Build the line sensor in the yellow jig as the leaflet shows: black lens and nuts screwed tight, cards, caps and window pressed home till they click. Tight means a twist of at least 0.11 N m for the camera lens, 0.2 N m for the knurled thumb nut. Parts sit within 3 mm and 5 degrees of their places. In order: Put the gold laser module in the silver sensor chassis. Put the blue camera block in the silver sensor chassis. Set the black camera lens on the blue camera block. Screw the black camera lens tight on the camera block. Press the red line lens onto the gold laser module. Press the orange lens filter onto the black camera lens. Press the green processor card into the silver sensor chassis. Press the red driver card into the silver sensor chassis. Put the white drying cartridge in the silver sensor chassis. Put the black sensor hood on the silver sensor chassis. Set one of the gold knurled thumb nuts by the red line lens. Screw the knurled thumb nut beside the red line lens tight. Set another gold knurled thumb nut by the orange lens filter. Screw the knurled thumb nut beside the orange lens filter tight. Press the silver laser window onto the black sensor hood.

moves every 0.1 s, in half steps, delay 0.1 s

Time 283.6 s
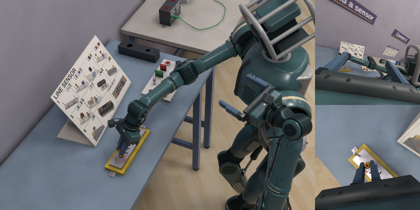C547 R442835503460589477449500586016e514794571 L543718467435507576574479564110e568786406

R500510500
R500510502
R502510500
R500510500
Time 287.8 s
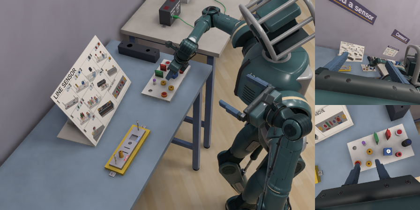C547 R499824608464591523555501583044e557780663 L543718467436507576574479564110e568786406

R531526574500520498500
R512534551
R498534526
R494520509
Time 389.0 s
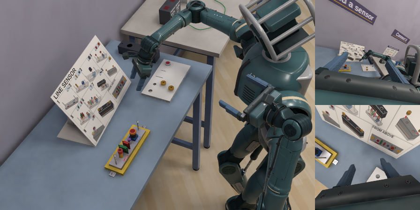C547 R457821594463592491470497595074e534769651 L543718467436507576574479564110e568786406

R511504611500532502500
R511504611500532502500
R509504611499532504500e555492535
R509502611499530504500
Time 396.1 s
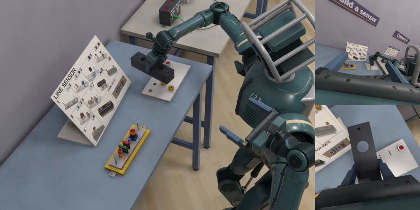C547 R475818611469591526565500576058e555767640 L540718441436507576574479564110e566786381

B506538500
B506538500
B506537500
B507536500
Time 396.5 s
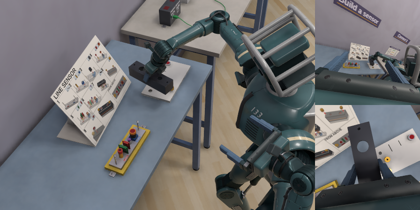C547 R473817594469591526565500576058e553767623 L539718424436507576574479564110e564786364

B506535500
B506533499
B505530499
B505527500
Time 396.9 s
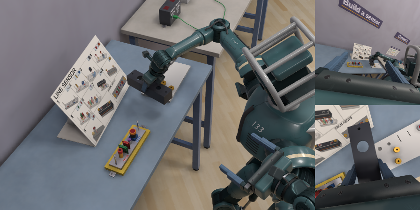C547 R472817579469591526565500576058e551767608 L537718409436507576574479564110e563786349

B504525500
B503521500
B503517500
B503513500
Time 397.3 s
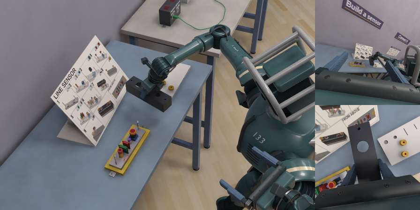C547 R471817568469591526565500576058e550767595 L536718398436507576574479564110e561786336

B502509500
hold
hold
hold
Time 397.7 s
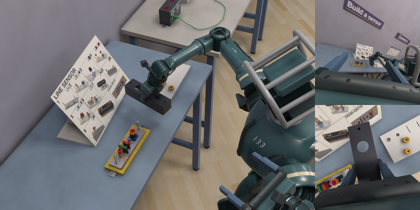C547 R470817565469591526565500576058e550767593 L535718395436507576574479564110e561786334

hold
hold
hold
hold
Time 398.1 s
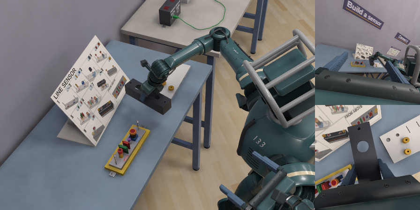C547 R470818566469591526565500576058e550767593 L535718396436507576574479564110e561786334

R500496500
R500488500500504500500
R500478498500510500500
R499472494500522500500
R496472487500530500500
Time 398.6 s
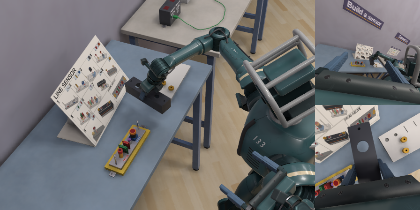C547 R470815566471591528569500572058e549767593 L535718396436507576574479564110e561786334

R490476476502534500500
R485482465502536500500
R479490452500538502500
R475496443500538502500
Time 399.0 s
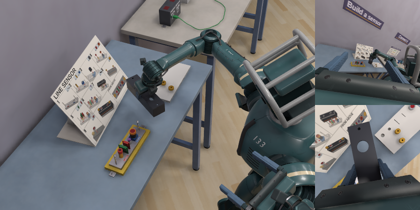C547 R468811560479591535586500551058e539766588 L535718396436507576574479564110e561786334

R475500443502536500500
R476502446500536500500
R478504446500536502500e444496447
R478504446500536502500e448488445
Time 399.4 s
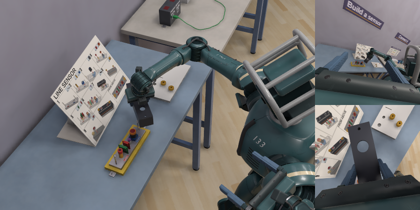C547 R462811546491591540598500522058e522766575 L535718396436507576574479564110e561786334

R478502446500536502500e449480441
R478502446500536500500e455472440
R476502446500536500500e456470434
R476502446500536502500e458470431
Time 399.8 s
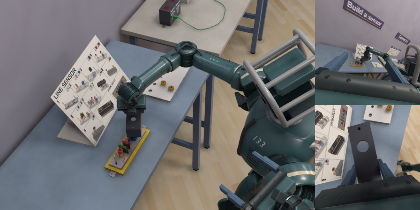C547 R457813534503591540600499494058e511761562 L535718396436507576574479564110e561786334

R476502446500536502500e463478429
R478502446502536502500e467486428
R478504448500536502500e469490426
R480506450500534502500e476496431
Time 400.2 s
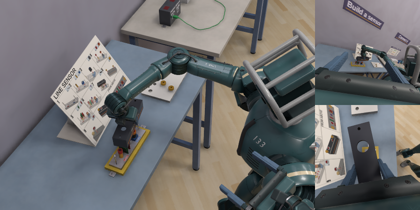C547 R451814522514591538594500466058e504758546 L535718396436507576574479564110e561786334

R487522466500522502500
R493538481500510500500
R497542495500504500500
R500536500
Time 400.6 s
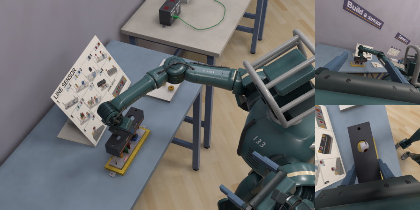C547 R449820517518591536590500456058e501760539 L535718396436507576574479564110e561786334

R502520500
hold
hold
R500498498
R501500496
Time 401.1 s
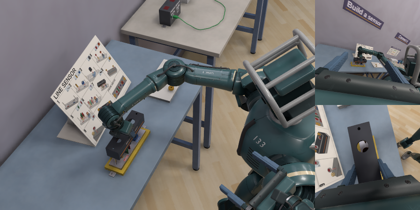C547 R449824517518591536590500455058e501763539 L535718396436507576574479564110e561786334

R499504492500500498500
R499506494
R501508496
R500508500
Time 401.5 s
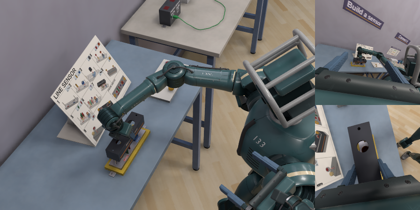C547 R449825516519591536589499455058e501764538 L535718396436507576574479564110e561786334

R500508500
R500508500
R500508500
R500508500
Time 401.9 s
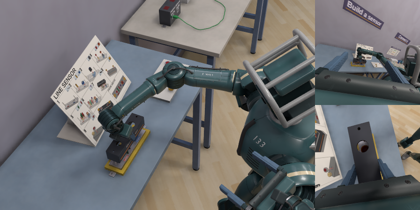C547 R449828516519591536590499455058e501765537 L535718396436507576574479564110e561786334

R500508498
R500508498
R500508500
R502508500
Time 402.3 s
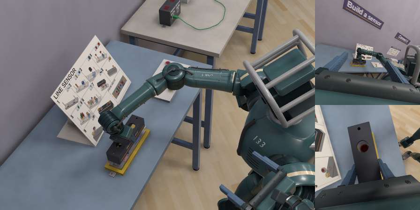C547 R449830516519591536589499455058e501766537 L535718396436507576574479564110e561786334

R502508500
R500508500
R500508500
R500508500
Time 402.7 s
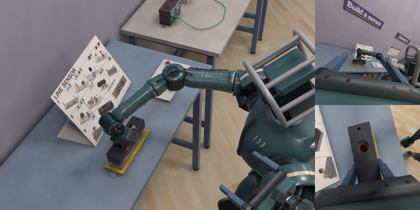C547 R449832516519591536589499455058e500767537 L535718396436507576574479564110e561786334

R500508500
R500508500
R500510498
R500510498
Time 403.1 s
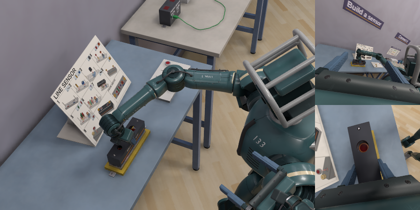C547 R449834516519591536589499455058e500768537 L535718396436507576574479564110e561786334

R500508500
R500506500
R500508500
R502508500500500500500
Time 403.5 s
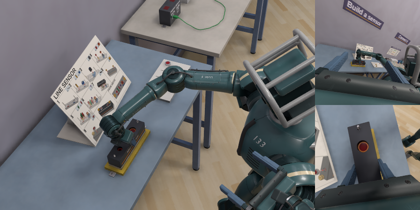C547 R449836516518592535589499455058e500769537 L536718396436507576574479564110e561786334

hold
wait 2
R500502500
R502500500502500500510
R502500500502500500508
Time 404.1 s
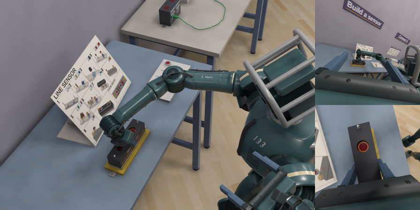C547 R449836516519592535589499455061e500769537 L535718396436507576574479564110e561786334

hold
R498500500500500500500
R498496500
R500482500
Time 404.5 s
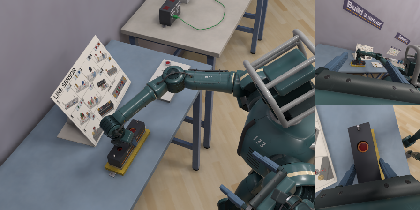C547 R449836516518592536589499455066e500769537 L535718396436507576574479564110e561786334

R500466500
R500452500498492500500
R502444502496484497500
R504438511492476497500
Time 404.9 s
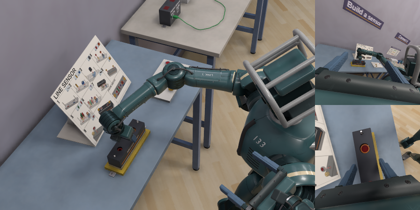C547 R449826516517592536592498461066e501764539 L535718396436507576574479564110e561786334

R509440520490468496500
R517454535491464494500
R525472548491464494500
R532488564488464496500
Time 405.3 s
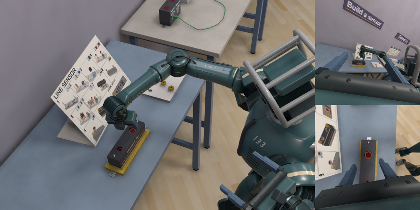C547 R452816522511594533598494483066e504759548 L536718396436507576574479564110e561786334

R539502573488464496474
R542510580491464494500
R542512580491464494500
R544510580491464494500
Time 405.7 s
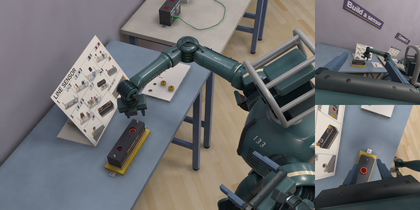C547 R461817538505596528599492511048e515758567 L536718396436507576574479564110e561786334

R544510580489464494500
R544510580488466496500
R544510580490466496500
R544510580491464494500
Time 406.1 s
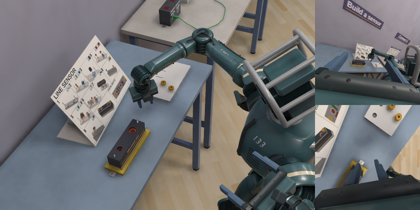C547 R470819555500598521592492537040e531761583 L535718396436507576574479564110e561786334

R544512580491464494500
R544512580490464496500
R544510580490464496500
R544510578489464494500
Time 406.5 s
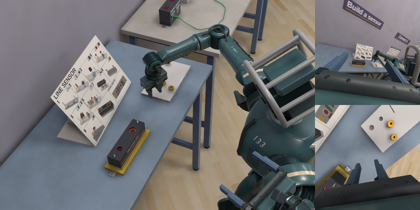C547 R481822575498599512576494564040e553765594 L536718396436507576574479564110e561786334

R546510578489464494500
R546510580490464496500
R546512580490464496500
R543512574490464496500
